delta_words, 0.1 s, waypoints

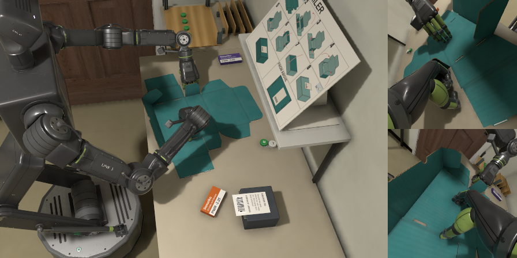R -6 1169 883, 1 100 1, -30 -1 95, 90, tips 15 -7 124, 21 99 125, 5 96 123, -12 100 122, -28 99 105. L -12 1188 1122, -3 100 5, -29 -6 96, 4, tips 16 -19 106, 19 -33 78, 6 -44 74, -10 -40 66, -21 -39 60. Base. Camera 1184, 2 80 60, 100 -2 0

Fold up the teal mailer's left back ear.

R left 1 down 20 near 6 tipnear 2 close 1t500503500i500500500m499503502r500501500 L right 1 down 3 tipaway 0 open 1t500500500i500500500m500500500r500500501l501500500 B499500500
